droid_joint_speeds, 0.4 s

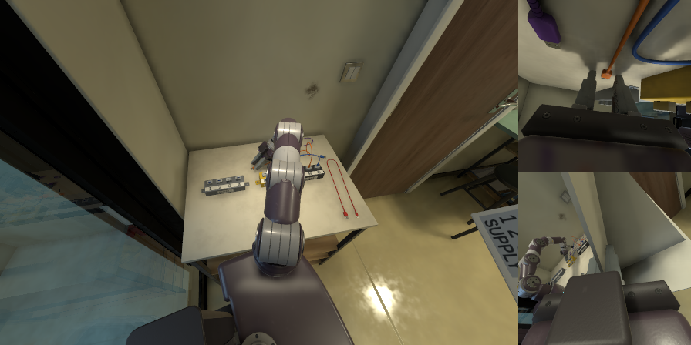R joints 41 25 11 96 -109 -92 76, 468 -264 336, 43 87 -22, 72 -48 -49, 7. L joints 62 73 3 58 143 -79 -38, 158 645 22, -71 -7 -70, 9 -100 0, 29. Torso joints 705. Base. Head 70 52. Camera -32 72 734, 21 58 -79, 94 -34 0

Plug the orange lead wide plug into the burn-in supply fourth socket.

[0.00, 0.00, 0.00, 0.00, 0.00, 0.00, 0.00, 1.00, 0.00, 0.03, 0.00, -0.02, 0.00, 0.00, 0.01, 0.70, 0.000, 0.000, 0.000, 0.000, 0.00, 0.00]
